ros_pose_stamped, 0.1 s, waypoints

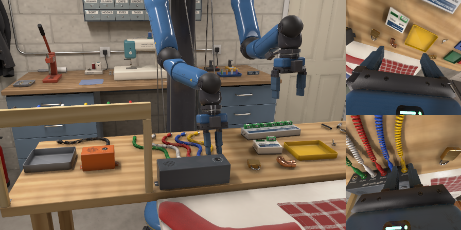R 640 -176 59, 33 -5 -94, 16 99 0, 27. L 627 109 227, 14 0 -99, 0 100 0, 94. Base. Camera 1419 -595 498, -89 31 -34, 33 94 0
right_pose: {position: {x: 0.6402, y: -0.1761, z: 0.0594}, orientation: {x: 0.079, y: 0.982, z: -0.013, w: 0.171}}
right_gripper: {position: 0.0265}
left_pose: {position: {x: 0.6274, y: 0.1091, z: 0.2268}, orientation: {x: 0.000, y: 0.997, z: 0.001, w: 0.071}}
left_gripper: {position: 0.0940}
base: {forward: 0.0000, left: 0.0000, turn_left: 0.000}

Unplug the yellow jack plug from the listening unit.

right_pose: {position: {x: 0.6503, y: -0.1776, z: 0.0314}, orientation: {x: 0.079, y: 0.982, z: -0.014, w: 0.170}}
left_pose: {position: {x: 0.6280, y: 0.1086, z: 0.2265}, orientation: {x: 0.000, y: 0.998, z: 0.001, w: 0.071}}
base: {forward: 0.0003, left: -0.0002, turn_left: 0.000}
